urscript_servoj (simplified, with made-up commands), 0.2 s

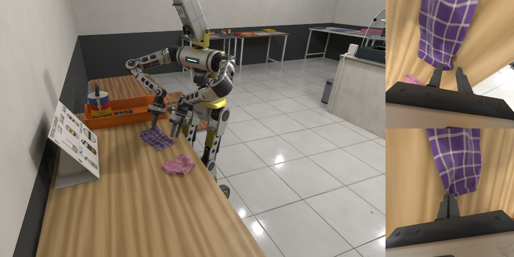R joints 75 36 -118 122 29 -67 23, 372 -101 29, 44 9 -89, 89 -12 43, 2. L joints 84 34 -123 120 37 -66 13, 393 120 43, 43 -1 -90, -90 5 -43, 31. Torso joints 457. Base. Camera 1225 1047 760, -64 -60 -48, -68 73 0
right: servoj([1.3081, 0.6266, -2.0595, 2.1318, 0.4982, -1.1731, 0.4006])
right: rq_move(250)
left: servoj([1.4700, 0.5915, -2.1491, 2.1002, 0.6525, -1.1505, 0.2319])
left: rq_move(182)
set_torso([0.457])
set_base([0.000, 0.000, 0.0000])

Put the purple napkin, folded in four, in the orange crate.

right: rq_move(246)
left: servoj([1.4942, 0.5739, -2.1185, 2.0076, 0.8869, -1.0976, 0.1158])
set_base([0.000, 0.000, -0.0002])
